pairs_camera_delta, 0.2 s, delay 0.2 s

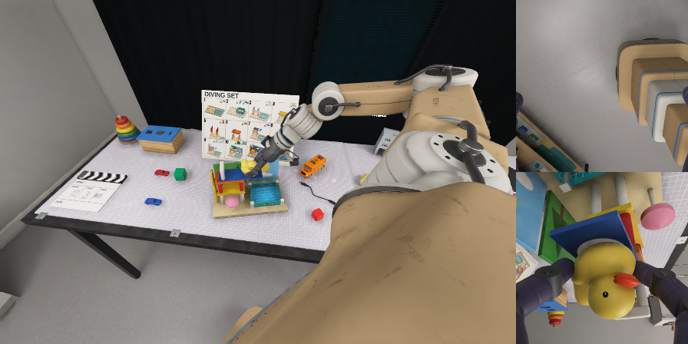R -21 -13 651, -59 49 65, -28 63 -73, 43, tips 0 -30 146, 0 30 147. L -524 244 92, 0 71 71, 64 -54 54, 126, tips 0 75 146, 0 -74 147. Base. Head -50 45. Camera 1374, 0 -71 -71

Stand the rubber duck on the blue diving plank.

R: position x=+0 y=+0 z=+0 grip=+21 thumb thumb_x=+0 thumb_y=-11 thumb_z=+0 index index_x=+0 index_y=+10 index_z=+0 | L: position x=+0 y=+0 z=+0 rotation rx=+0.0 ry=+0.1 rz=-0.1 | head pan=+0.2 tilt=+0.0
